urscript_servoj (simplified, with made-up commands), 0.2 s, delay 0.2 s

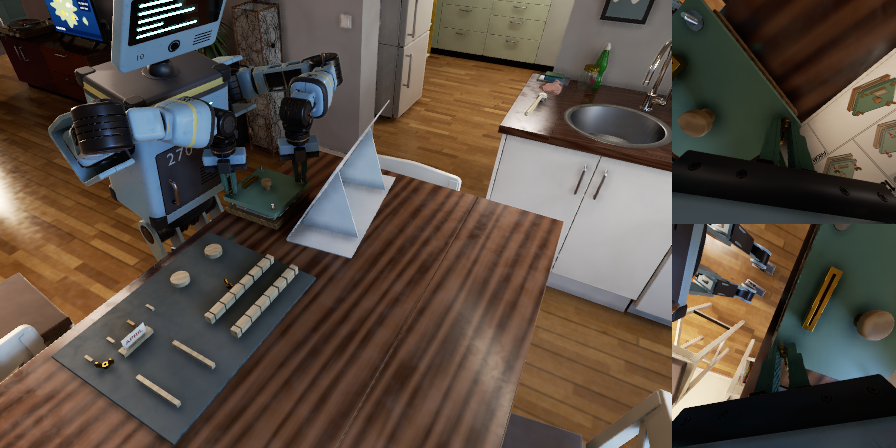R joints 132 19 -108 125 -68 69 -35, 285 -42 80, -1 0 -100, 75 67 0, 11. L joints 113 33 -95 108 101 -89 31, 412 119 83, 0 1 -100, 69 72 1, 11. Torso joints 507. Base. Camera 1129 -713 780, -45 64 -63, 82 57 0
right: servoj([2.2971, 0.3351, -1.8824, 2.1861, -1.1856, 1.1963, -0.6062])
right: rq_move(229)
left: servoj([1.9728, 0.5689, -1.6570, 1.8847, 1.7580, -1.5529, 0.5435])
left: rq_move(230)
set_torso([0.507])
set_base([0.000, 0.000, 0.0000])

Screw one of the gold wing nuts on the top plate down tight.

right: servoj([2.4116, 0.2996, -1.9893, 2.1890, -1.1104, 1.0873, 0.2163])
right: rq_move(235)
left: servoj([1.9360, 0.5752, -1.6127, 1.8934, 1.7296, -1.5799, -0.3234])
left: rq_move(238)
set_base([0.000, 0.000, -0.0002])
